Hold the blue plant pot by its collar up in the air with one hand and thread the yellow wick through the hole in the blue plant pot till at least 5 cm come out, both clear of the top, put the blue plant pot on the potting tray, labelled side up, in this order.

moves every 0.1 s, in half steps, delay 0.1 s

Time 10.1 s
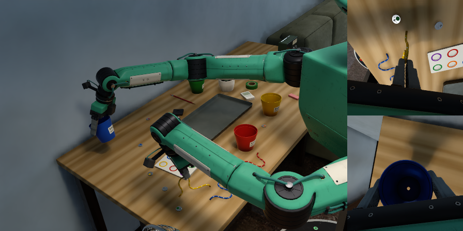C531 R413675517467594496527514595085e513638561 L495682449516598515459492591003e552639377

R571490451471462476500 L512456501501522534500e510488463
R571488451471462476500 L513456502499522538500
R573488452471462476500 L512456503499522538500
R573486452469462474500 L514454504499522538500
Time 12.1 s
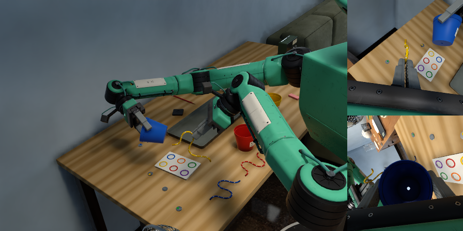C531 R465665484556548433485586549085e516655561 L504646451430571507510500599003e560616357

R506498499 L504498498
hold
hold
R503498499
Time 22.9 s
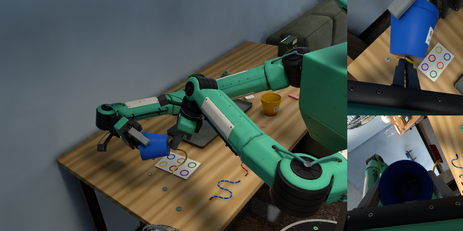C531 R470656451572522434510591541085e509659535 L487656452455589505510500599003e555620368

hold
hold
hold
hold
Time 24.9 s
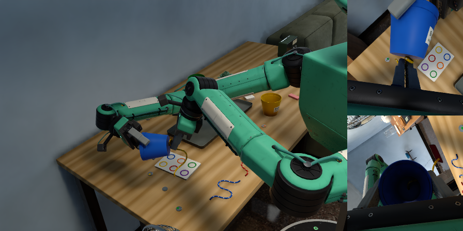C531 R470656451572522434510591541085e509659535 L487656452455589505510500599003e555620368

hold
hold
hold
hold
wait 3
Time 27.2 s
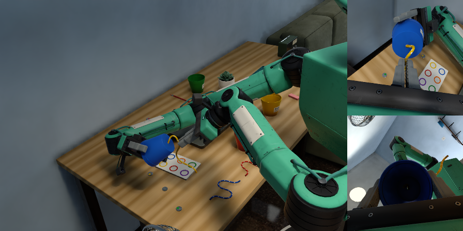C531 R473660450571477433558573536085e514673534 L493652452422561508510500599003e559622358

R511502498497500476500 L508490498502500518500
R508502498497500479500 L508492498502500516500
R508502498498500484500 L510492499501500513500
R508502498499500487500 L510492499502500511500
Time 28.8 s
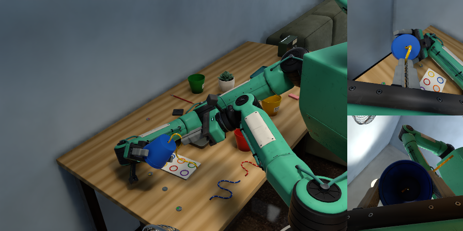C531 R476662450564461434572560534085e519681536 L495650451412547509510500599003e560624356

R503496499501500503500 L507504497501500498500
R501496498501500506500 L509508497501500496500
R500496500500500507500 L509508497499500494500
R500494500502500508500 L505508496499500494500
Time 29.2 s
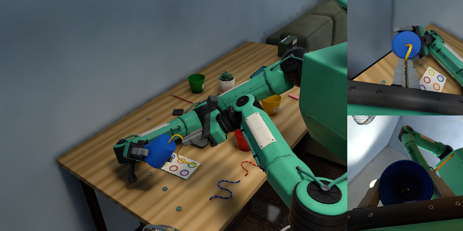C531 R475662450565462434571562534085e519680536 L496652451413549509510500599003e560624355

R498492499501500510500 L501506498500500493500
R498492499501500513500 L498506499499500490500
R498494499502500516500 L496506499499500487500
R497492501502500518500 L496508499498500484500
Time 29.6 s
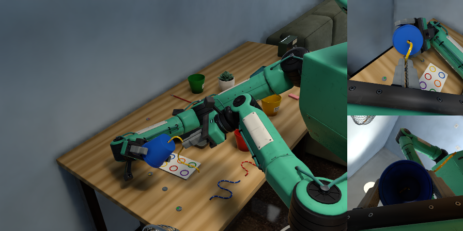C531 R474661450568468434565567535085e517678535 L496654451416554509510500599003e560624355

R496490499503500521500 L496506499498500484500
R496488499502500526500 L493504500498500482500
R496486499504500527500 L491500499499500480500
R498490499502500518500 L496498499499500487500
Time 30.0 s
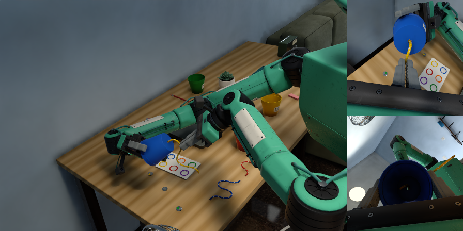C531 R473659450572481434553577536085e514673533 L493655451424565508510500599003e559623357

hold
L503498499500500500500
hold
hold
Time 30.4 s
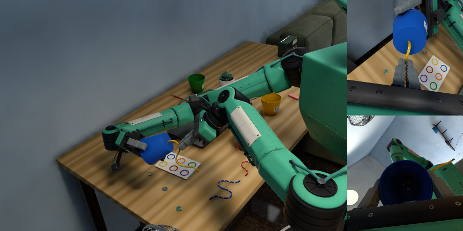C531 R472658450573486434549579537085e513670533 L493655451427568508510500599003e559622358

hold
hold
hold
R500492500503500514500 L498498499498500489500e497488508
R497486501503500528500 L493496500498500477500
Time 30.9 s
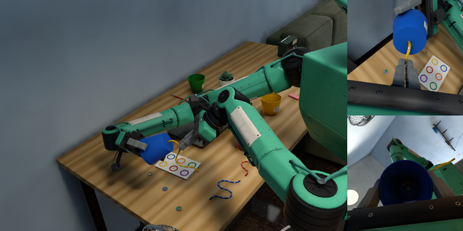C531 R472658450573485434549579536085e513670533 L493655451427568508510500599003e559622358

R496480499504500534500 L492494502498500474500
R496482499504502534500 L492494502498500474500
R498482499503502531500 L490492501497500476500
R500486500503500528500 L492492502497500479500
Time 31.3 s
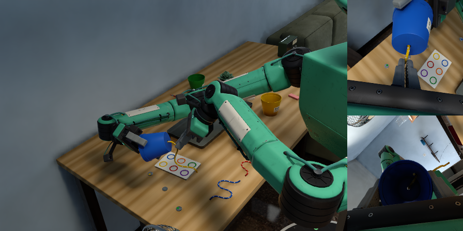C531 R471655451574504433530587538085e510663534 L490655451440580506510500599003e557619362

R501486498503500524500 L493492503499500483500
R501488498502500518500 L493490500500500486500
R503490499501500513500 L494490498499500490500
R503494499501500510500 L497492501499500494500
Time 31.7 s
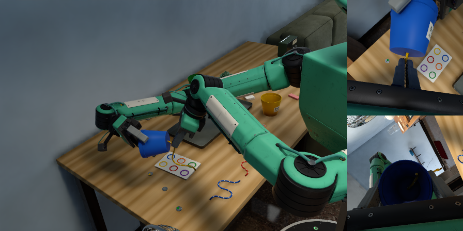C531 R470653451572518434514590540085e509659535 L488653452452588505510500599003e555617367

L500496500499500497500
hold
L503498499
L503498499500500500500
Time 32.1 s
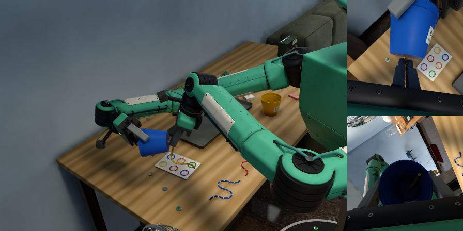C531 R470652451572521434510591540085e508658535 L487653452455589505510500599003e555617368

hold
hold
hold
hold
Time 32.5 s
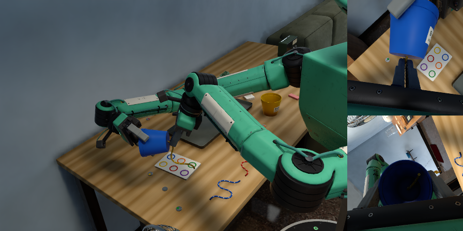C531 R470653451572521434510591540085e508658535 L487653452455589505510500599003e555617368

B500500497
B500500489
B500500477
B500500465
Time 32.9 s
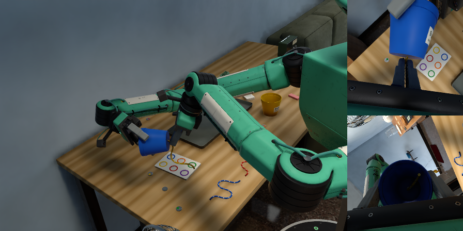C531 R470653453571521433511591540085e509658537 L487653454455589506512500599003e554617370

B500500454
B500500444
B500500437
B500500431
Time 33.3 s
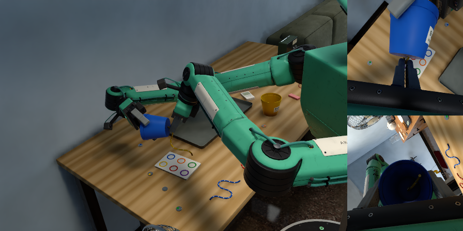C531 R469653476561521424516591538085e520658554 L487653475456589511525500597003e542617382

B500500425
B500500421
B500500420
B500500422
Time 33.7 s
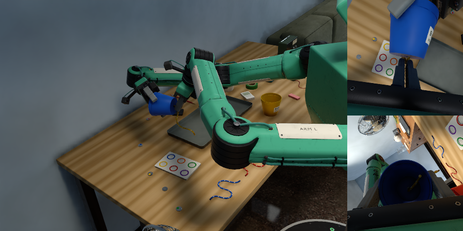C531 R476653513543521412524591534085e542658578 L492653508460589521545500589003e526617406

B500500426
B499500430
B499500436
B500500444
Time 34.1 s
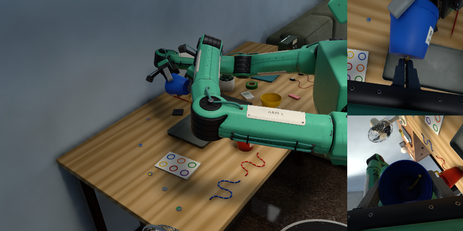C531 R491653549522521405531591528085e570658598 L506653541465589529564500577003e516617433

B500500453
L501498496 B500500463
B500500475
B500500487
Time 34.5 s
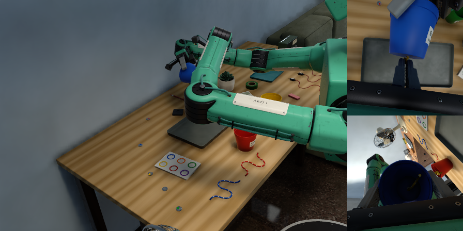C531 R505653570508521403535591523085e590658607 L519653560470589534574500567003e513617452

hold
hold
hold
hold
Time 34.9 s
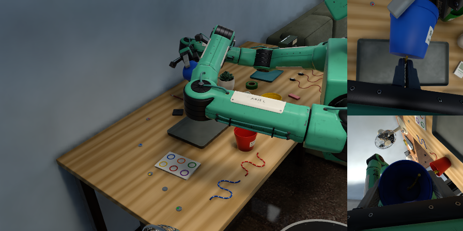C531 R507652573506521403535591522085e594658608 L521653562471589535576500565003e512617455

hold
hold
hold
hold
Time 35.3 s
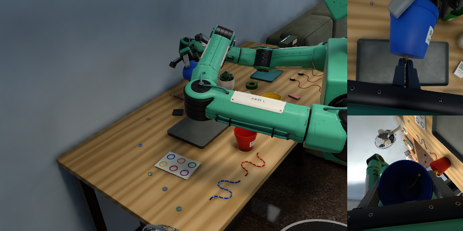C531 R507653573506521402535591522085e594658608 L521653562471589535576500565003e512617455

hold
hold
hold
hold
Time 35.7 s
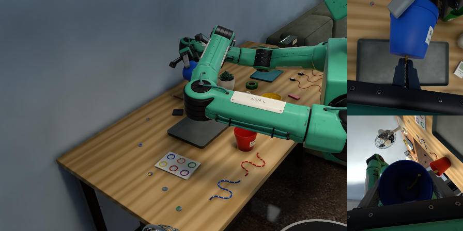C531 R507653573506521403535591522085e593658608 L521653562471589535576500565003e512617455

hold
hold
hold
hold
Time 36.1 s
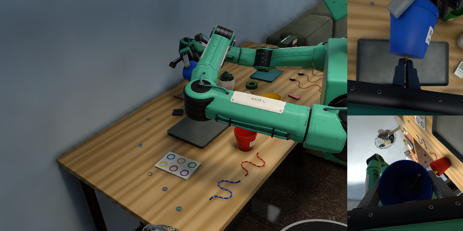C531 R507653573506521403535591522085e593658608 L521653562471589535576500565003e512617455

hold
hold
hold
R509500494502504494500 L506498492502504494500
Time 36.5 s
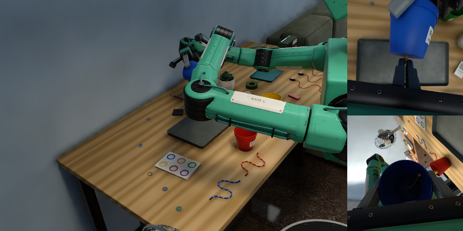C531 R507653573506521403535591522085e593658608 L521653562471589535576500565003e512617455

R518504491506510487500 L512500486505510489500
R525508488508516481500 L516502479504516486500
R528508487508518477500 L519502479503520485500
R531510487508520474500 L520504477501522484500
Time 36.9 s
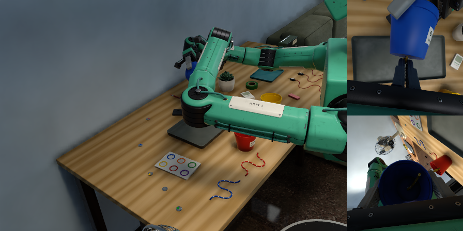C531 R511654571500525403547586522085e599659611 L523653560481590539581492558003e510620451

R532512488508522474500 L518506476501524484500
R533512486508522474500 L518506476502524487500
R533512486508522474500 L518506476499526490500
R532510488507522476500 L517504478497526493500
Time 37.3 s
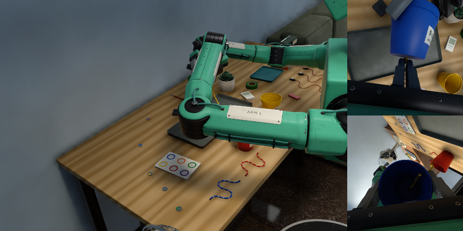C531 R517657569490532406566573518085e612660617 L527655555497591541588483543003e508625445

R532510488505524474500 L514508478498526496500
R532510488505524474500 L513508480498528499500
R532510488505524474500 L513508480498530499500
R532512488502524475500 L512508482497530501500
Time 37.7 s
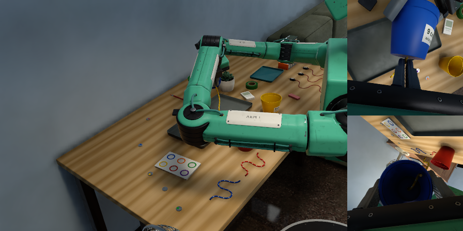C531 R524660567480539410581559508085e624658622 L530656551508592539595481524003e507628442

R532512488501526477500 L511508483499530502500
R532510488501526477500 L511508483499530504500
R532510488501526477500 L511510483501530506500
R532510488501526477500 L510510485501532506500
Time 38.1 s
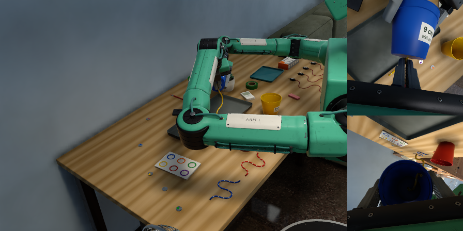C531 R531662565471544415590543491085e636654626 L532659548514592536599484502003e506631440

R532512488500526478500 L509512489501532506500
R532510488499528480500 L510512492504532505500
R532510488497528479500 L511512491504532505500
R532510488497528479500 L510510492504532505500
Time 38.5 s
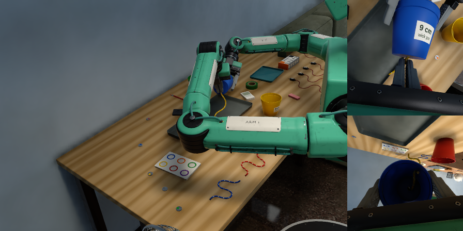C531 R537665563461549422592528472085e647649628 L534662546520592534597487478003e506633440

R532510488497526479500 L511510495505532503500
R534510489496528481500 L512512496505532503500
R532510488496528481500 L511514498506532502500
R531512489495528482500 L512514501506532502500
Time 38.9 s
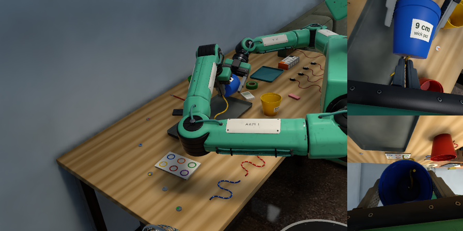C531 R544668561453553430587513452085e657643628 L536664546525592531589491455003e507636440

R526514493497526483500 L509516504507530500500
R518522502498522484500 L503526509510524499500
R504530512503518485500 L492536519511518498500
R489540524507512486500 L481548528514512497500
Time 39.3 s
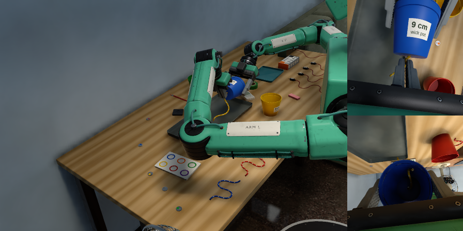C531 R549672561447558438577502437085e664639628 L538669548531590531578495438003e507641441

R478548533511506488500 L473558537518506495500
R471554540512502489500 L469564542519502493500
R468556544515500488500 L468566544517500492500
R468554544515500488500 L468566544516500491500
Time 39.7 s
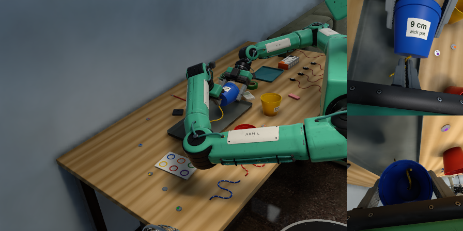C531 R544683569451567445575500433085e660642628 L531683556537584540575499434003e510651442

R468550541514500490500 L469562539514500490500
R474548535511500491500 L475556534510498492500
R479542527509500494500 L479546527509498494500
R486532517 L487534520
